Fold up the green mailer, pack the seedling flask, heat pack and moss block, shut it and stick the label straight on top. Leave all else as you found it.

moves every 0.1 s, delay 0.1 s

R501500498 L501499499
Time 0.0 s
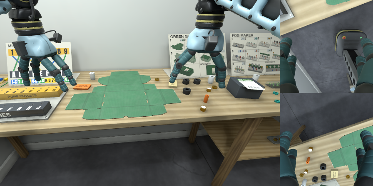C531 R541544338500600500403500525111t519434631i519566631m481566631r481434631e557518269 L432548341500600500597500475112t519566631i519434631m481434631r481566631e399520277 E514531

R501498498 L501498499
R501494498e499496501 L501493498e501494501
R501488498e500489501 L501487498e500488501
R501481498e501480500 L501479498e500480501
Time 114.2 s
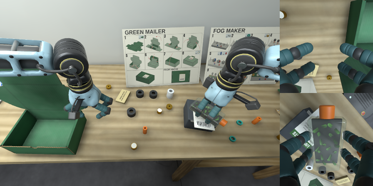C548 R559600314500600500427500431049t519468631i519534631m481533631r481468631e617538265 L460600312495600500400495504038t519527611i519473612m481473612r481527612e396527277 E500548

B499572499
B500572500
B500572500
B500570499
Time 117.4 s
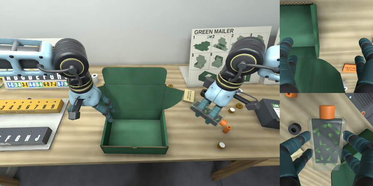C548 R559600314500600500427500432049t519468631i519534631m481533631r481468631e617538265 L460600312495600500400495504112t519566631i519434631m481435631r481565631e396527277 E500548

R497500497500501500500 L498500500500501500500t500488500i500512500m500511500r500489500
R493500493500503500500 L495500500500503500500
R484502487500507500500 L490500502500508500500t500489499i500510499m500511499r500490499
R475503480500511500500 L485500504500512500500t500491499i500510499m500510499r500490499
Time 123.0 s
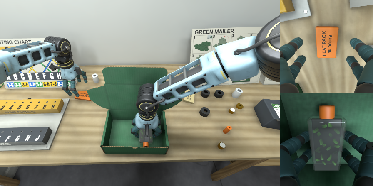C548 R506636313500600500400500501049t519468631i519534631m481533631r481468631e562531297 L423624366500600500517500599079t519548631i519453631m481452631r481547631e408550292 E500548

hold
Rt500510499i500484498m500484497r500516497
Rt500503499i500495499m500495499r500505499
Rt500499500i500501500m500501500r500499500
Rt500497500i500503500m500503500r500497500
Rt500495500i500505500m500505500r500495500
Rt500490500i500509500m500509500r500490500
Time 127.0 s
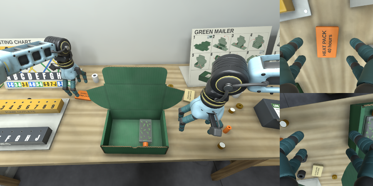C548 R551604304499600500401499512075t519454631i519546631m481546631r481454631e615530263 L423623366500600500517500599079t519548631i519453631m481452631r481547631e407550293 E500548

R547488539500506498500e512523493 L500500499
R542488545499506498500e502510503
R536489548500506498500
R525495551500506499500
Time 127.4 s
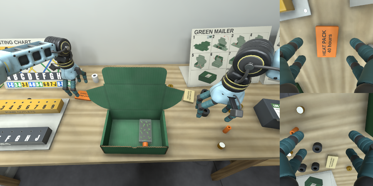C548 R567599319499600499402499520075t519454631i519546631m481546631r481454631e618536262 L423624366500600500517500599079t519548631i519453631m481452631r481547631e407550292 E500548

R513502553501506499500
R499510555501506499500
R488516557501506499500
R482520557501506499500
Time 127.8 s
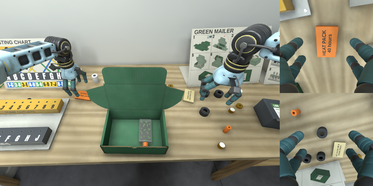C548 R570602338500600499404500527075t519454631i519546631m481546631r481454631e610534274 L423623366500600500517500599079t519548631i519453631m481452631r481547631e407550292 E500548

R480523555502505499500
R483528546502504500500
R487534536502503500500
R492538522502502500500
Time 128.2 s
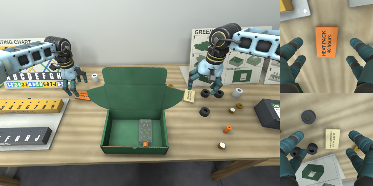C548 R565609353500600498405501531075t519454631i519546631m481546631r481454631e597539287 L423624366500600500517500599079t519548631i519453631m481452631r481547631e407550292 E500548

R495539511
R498533504e490512508
R499524501e493509506
R499513499
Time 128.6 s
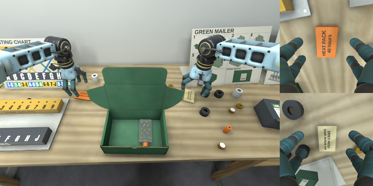C548 R563621357500600499405501532075t519454631i519546631m481546631r481454631e593543291 L423624366500600500517500599079t519548631i519453631m481452631r481547631e407550292 E500548

hold
hold
hold
hold
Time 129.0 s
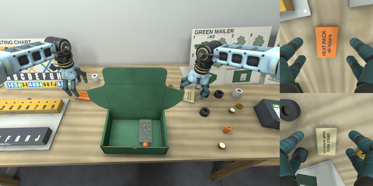C548 R563624357500600500405500532075t519454631i519546631m481546631r481454631e593544291 L423624366500600500517500599079t519548631i519453631m481452631r481547631e407550292 E500548

R503509505 L505510498
R506520511 L510520498
R506530513 L511530498
R505533510 L508532499
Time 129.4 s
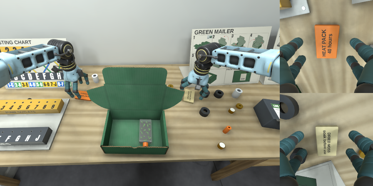C548 R564631361500600499405500533075t519454631i519546631m481546631r481454631e590548293 L426631366500600500516500599079t519548631i519453631m481452631r481547631e409553293 E500548

R502528505 L504528499
R501521500 L502520498
R500511499
L500504498
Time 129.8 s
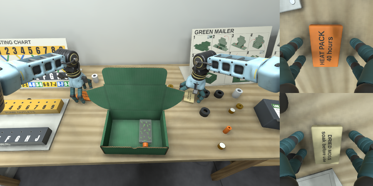C548 R565638362500600500405500532075t519454631i519546631m481546631r481454631e588553294 L427637365500600500516500599079t519548631i519453631m481452631r481547631e411557294 E500548

hold
hold
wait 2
R500499498
Rt500507500i500494500m500494500r500506500 Lt500495500i500505500m500505500r500495500
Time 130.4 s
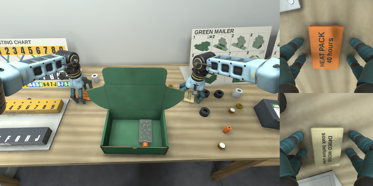C548 R565638362500600500405500532075t519454631i519546631m481546631r481454631e588553294 L427638366500600500517500599079t519548631i519453631m481452631r481547631e411557294 E500548

Rt500513500i500488500m500488500r500512500 Lt500489500i500511500m500511500r500489500
Rt500513500r500512500 Lt500489500i500511500m500511500r500489500
Rt500512500i500488500m500488500r500512500 Lt500489500i500511500m500511500r500489500
Rt500505500i500495500m500495500r500505500 Lt500497500i500502500m500503500r500498500
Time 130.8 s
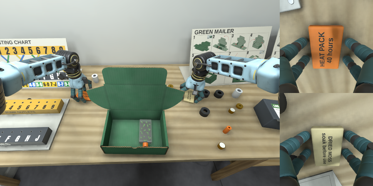C548 R565638362500600500405500532051t519468631i519535631m481535631r481465631e588553294 L427638366500600500516500599057t519536631i519463631m481463631r481537631e411557294 E500548

Rt500501500i500495500m500495500r500505500 Lt500495499i500507499m500507499r500493499
Rt500501500i500498500m500498500r500501500 Lt500491498i500515497m500514497r500486497
Rt500506499i500490498m500490498r500509498 Lt500485497i500522495m500522495r500478495
Rt500512497i500483496m500483496r500517496
Rt500515497i500479495m500479495r500521495
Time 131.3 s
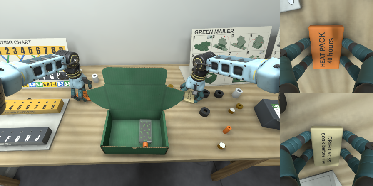C548 R565638362500600500405500533047t519469631i519532631m481532631r481469631e588553294 L427638366500600500517500599050t519532631i519467631m481467631r481533631e411557294 E500548

hold
hold
Ri500479495
hold
hold
R499499498
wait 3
R500496499 L500496498
R500492499 L500491498
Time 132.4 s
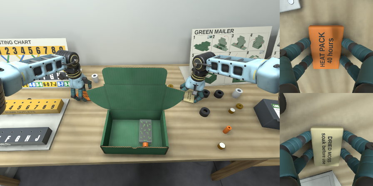C548 R564638362500600500405500532046t519470631i519532631m481532631r481469631e588553294 L427638366500600500517500599050t519532631i519467631m481467631r481532631e411557294 E500548

R500483499 L500481498
R500474498 L500471498
R500462498 L500457498
R501453497 L501448496
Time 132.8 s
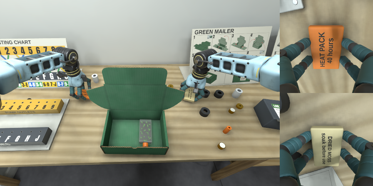C548 R564632362500600500405500533046t519470631i519532631m481532631r481469631e590549293 L426631365500600500516500599050t519532631i519467631m481467631r481532631e409553293 E500548

R503449493500499500500 L501446490500497500500
R506451486500498500500 L501450482499494500500e486472488
R511460475500496500500 L502460469499489500500
R515470464499495500500 L503470457499484500500
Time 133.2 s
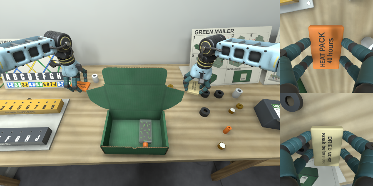C548 R566616359500600501405500531046t519470631i519532631m481532631r481469631e596541289 L427614362500600501513499599050t519532631i519467631m481467631r481532631e403543288 E500548

R517481453499494500500e535484468 L504481446499480500500
R515489445499493500500 L504488440499477500500
R508493439499492500500e537497461 L504491438499476500500
R501493437499492500500e536507460 L505492437499476499500
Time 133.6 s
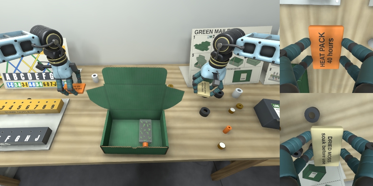C548 R571609344501600501403500524046t519470631i519532631m481532631r481469631e608536276 L428607346500600501490499599050t519532631i519467631m481467631r481532631e390538276 E500548

R494491436499493500500 L507493439499476499500
R488490438499493500500 L511493442498476499500
R480491444498493500500 L516492446498476499500
R474494453498492500500 L522491450498476500500e491497483
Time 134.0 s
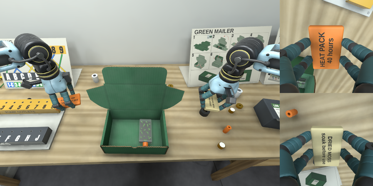C548 R568606324500600502401500516046t519470631i519532631m481532631r481469631e618539264 L431605326500600502463499593050t519532631i519467631m481467631r481532631e382539265 E500548

R470498465498491500500 L526491454498475500500
R469501477499491500500 L529491457498475500500
R473502488499492501500 L531491458499475499500
R478502495499494501500 L532491459499476499500
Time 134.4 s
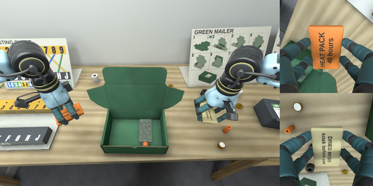C548 R558606313501600501400501505046t519470631i519532631m481532631r481469631e617538266 L441601309499600501435499576050t519532631i519467631m481467631r481532631e381537262 E500548

R486501498499496501500 L533493464499476499500
R494501499 L535496472499476499500
L540501485499476499500e524480527
L544506498499476499500e532477535
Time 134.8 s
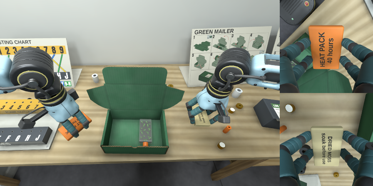C548 R554606313500600500400500502046t519470631i519532631m481532631r481469631e615537269 L451599300500600501419499558050t519532631i519467631m481467631r481532631e385533266 E500548

L547511510499476499500
L549514517499476499500
L550516521500475499500
L550516522500476499500
